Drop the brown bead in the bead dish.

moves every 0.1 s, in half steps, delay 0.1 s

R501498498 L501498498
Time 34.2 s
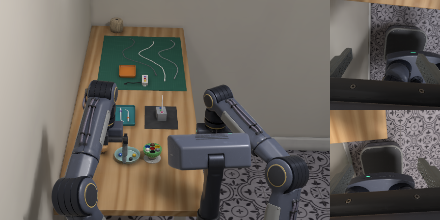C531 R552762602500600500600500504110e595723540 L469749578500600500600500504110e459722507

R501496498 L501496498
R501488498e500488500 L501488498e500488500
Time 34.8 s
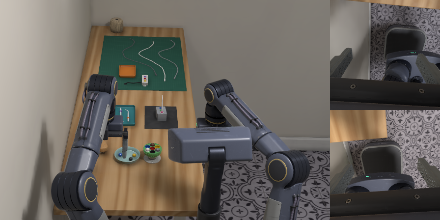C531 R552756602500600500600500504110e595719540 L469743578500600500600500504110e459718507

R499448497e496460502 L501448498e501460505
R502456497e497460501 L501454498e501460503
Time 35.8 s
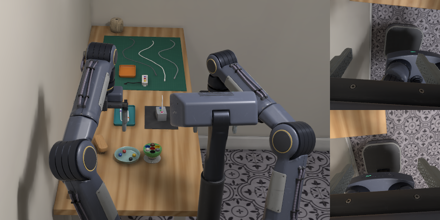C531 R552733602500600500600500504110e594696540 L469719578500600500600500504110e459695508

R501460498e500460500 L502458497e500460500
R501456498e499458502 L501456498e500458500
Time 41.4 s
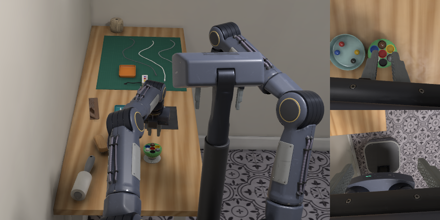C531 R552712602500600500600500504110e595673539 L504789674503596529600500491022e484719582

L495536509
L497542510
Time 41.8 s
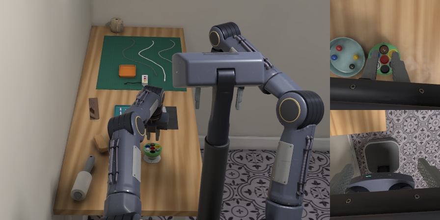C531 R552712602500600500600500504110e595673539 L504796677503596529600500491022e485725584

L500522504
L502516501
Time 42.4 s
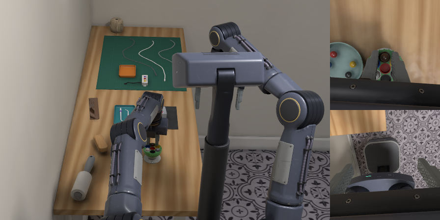C531 R552712602500600500600500504110e595673539 L503802679503596529600500491022e486731586

L500498496502500501488
hold
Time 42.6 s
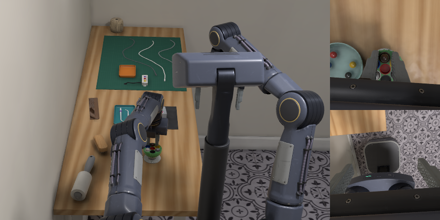C531 R552712602500600500600500504110e595673539 L503802679503596529600500491022e487731586

L501498498
hold
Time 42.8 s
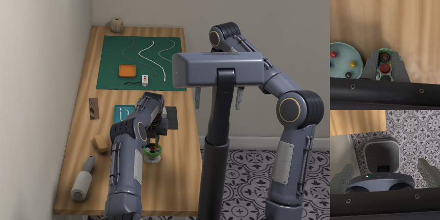C531 R552712602500600500600500504110e595673539 L503802679502596529600500491019e486730586

hold
hold
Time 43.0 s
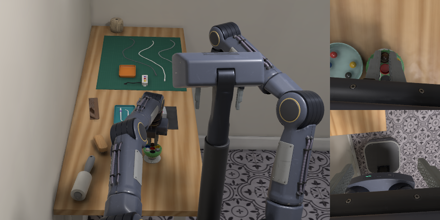C531 R552712602500600500600500504110e595673539 L504802679502596529600500491013e487730586

L499496497
L499490497499498497500
L499482497499490497500
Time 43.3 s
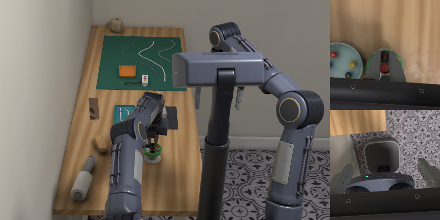C531 R552712602500600500600500504110e595673539 L504802679503596529600500491013e487730586

L498478496500482496500
L494474494499474495500
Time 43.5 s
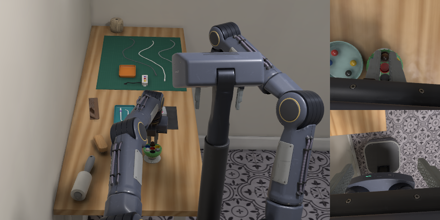C531 R552712602500600500600500504110e595673539 L503800679503596529600499496013e487730586

L485472494498468492500
L477476491498466492500
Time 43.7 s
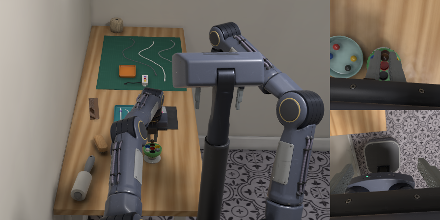C531 R552712602500600500600500504110e595673539 L503797678502596529600496507013e487728585

L469484489498464492500
L468490488498464492500
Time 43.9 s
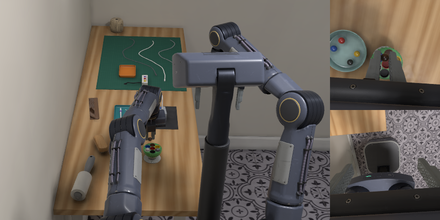C531 R552712602500600500600500504110e595673539 L500795678501596528598493520013e486727585

L468492488498466492500
L467494490498466492500
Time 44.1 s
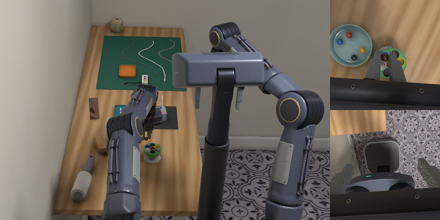C531 R552712602500600500600500504110e595673539 L496794677500596527594490534013e484725584

L465496489498466492500
L466500487497466494500
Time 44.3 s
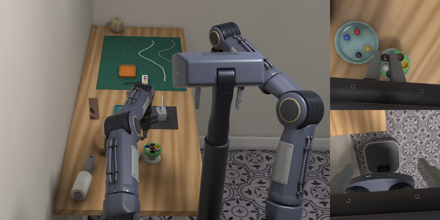C531 R552712602500600500600500504110e595673539 L492794676500596527588487546013e482723584

L466502487497466494500
L468502488498466492500
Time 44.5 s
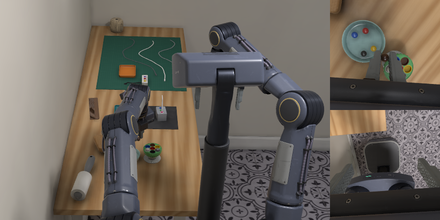C531 R552712602500600500600500504110e595673539 L487794674499597525579485560013e480722583

L467504490498466492500
L471506490498466492500
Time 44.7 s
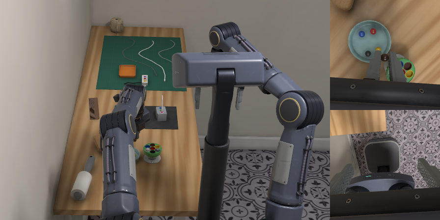C531 R552712602500600500600500504110e595673539 L485795674499597525572484567013e479721583

L477508491498466492500
L485506494500470493500
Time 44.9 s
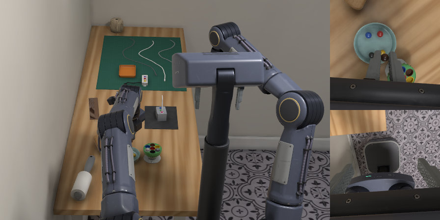C531 R551712602500600500600500504110e595673539 L482796673499597523562482576013e477721582

L490506494499478495500
L494502494499488497500
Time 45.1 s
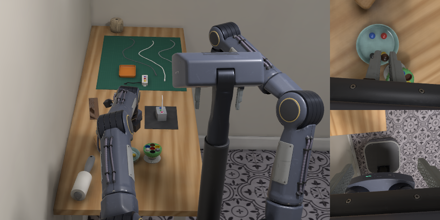C531 R552712602500600500600500504110e595673539 L480797673499597523553481583013e477722582

hold
hold
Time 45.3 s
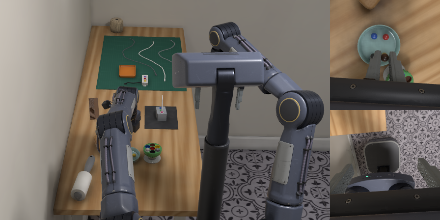C531 R552712602500600500600500504110e595673539 L480797672499597522550481585013e477722582

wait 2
L501512498
L500526500
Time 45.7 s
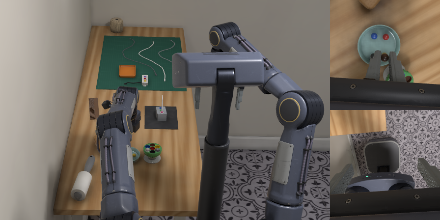C531 R552712602500600500600500504110e595673539 L480797672499597523550481584013e477722582

L500536500
L501540498
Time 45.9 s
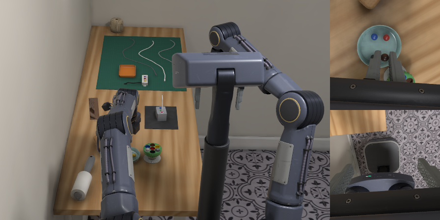C531 R552712602500600500600500504110e595673539 L480801673499597523550481584013e477725583

L502538497
L502532497
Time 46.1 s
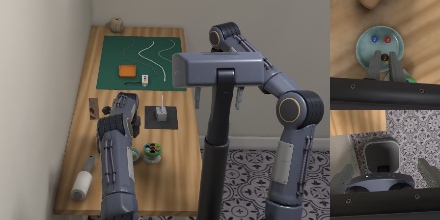C531 R552712602500600500600500504110e595673539 L480804673499597523550481584013e477726584

L499524497
L499516497
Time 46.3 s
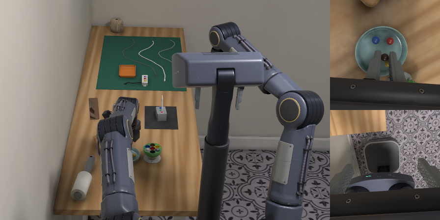C531 R552712602500600500600500504110e595673539 L480809673499597522550481584013e477727584

L499510497
L501504498500500500515
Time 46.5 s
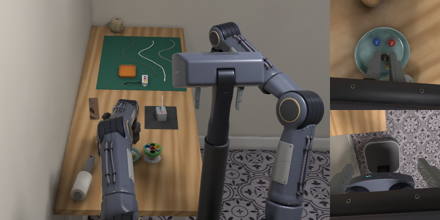C531 R552712602500600500600500504110e595673539 L480811673499597523550481584013e477728585

L501500498500500500509
hold
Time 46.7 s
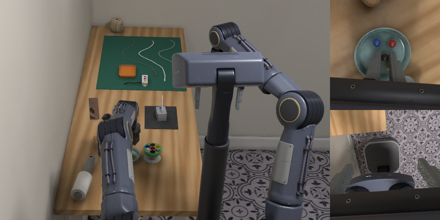C531 R552712602500600500600500504110e595673539 L480811673499597522550481584013e477729585

hold
hold
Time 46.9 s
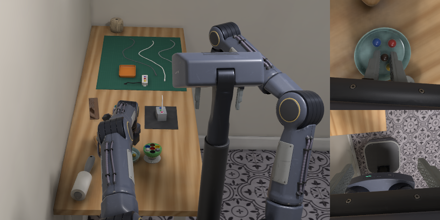C531 R552712602500600500600500504110e595673539 L480811673499597522550481584028e477729585

hold
hold
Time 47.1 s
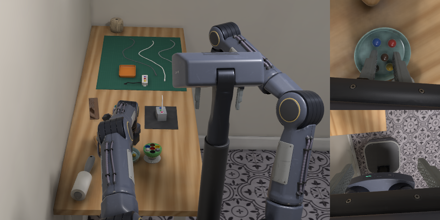C531 R552712602500600500600500504110e595673539 L480811673499597522550481584022e477729585

hold
L500482493e493492496
L500464488e491478492
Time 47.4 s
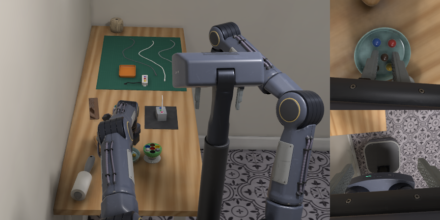C531 R552712602500600500600500504110e595673539 L480811673499597522550481584022e477729585

L500444484e492462486
L504430481500500500540
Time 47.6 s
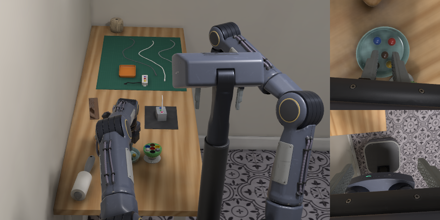C531 R552712602500600500600500504110e595674539 L479808672499597523550481584022e475726584

L502420480500500500540
L502422480500500500540
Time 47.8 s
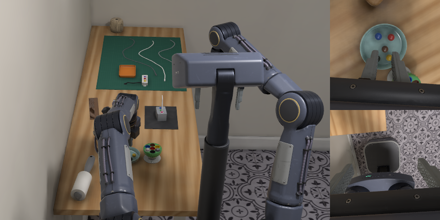C531 R551712602500600500600500504110e595673539 L480800670499597523550481584022e475720581

L501436482500500500540
L501454487500500500540
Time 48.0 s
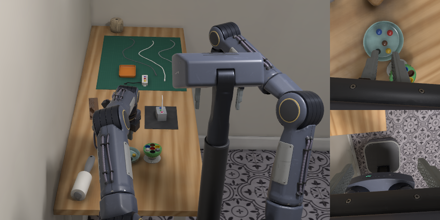C531 R552712602500600500600500504110e595673539 L480792668499597523550481584022e474714579

L501476491500500500537
hold
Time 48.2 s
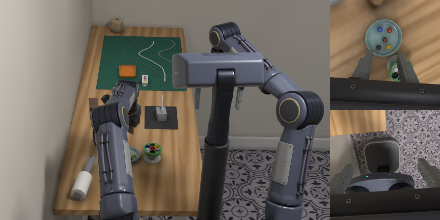C531 R552712602500600500600500504110e595673539 L480787667499597523550481584048e474711577

hold
hold
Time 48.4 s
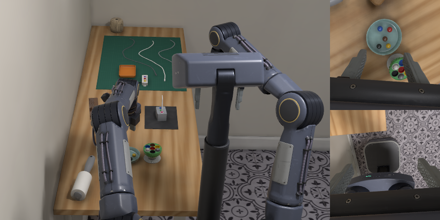C531 R552712602500600500600500504110e595673540 L480786666499597523550481584062e474710576

L501498498
hold
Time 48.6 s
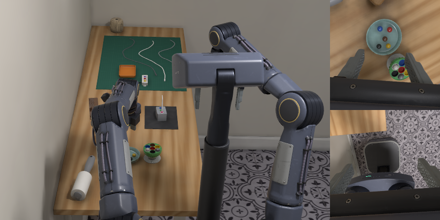C531 R552712602500600500600500504110e595673540 L480786666499597523550481584070e474710577

hold
hold
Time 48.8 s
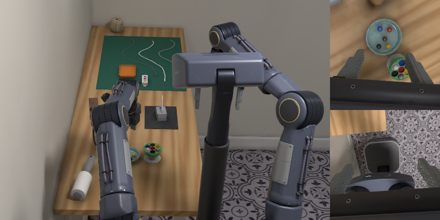C531 R552712602500600500600500504110e595673539 L480786667499597523550481584070e474711577

hold
hold
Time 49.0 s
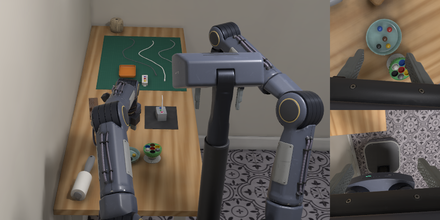C531 R552712602500600500600500504110e595673539 L480786667499597523550481584070e474711577

hold
hold
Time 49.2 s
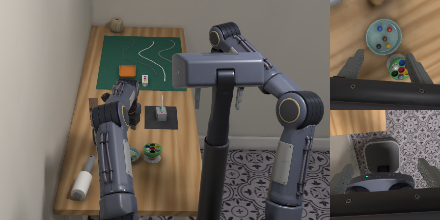C531 R552712602500600500600500504110e595673539 L480786667499597523550481584070e474711577

hold
hold
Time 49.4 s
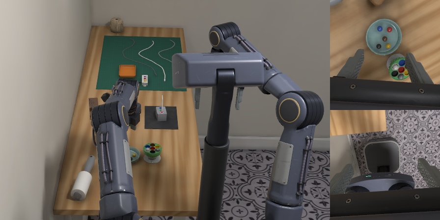C531 R552712602500600500600500504110e595673539 L480786667499597523550481584070e474711577

done
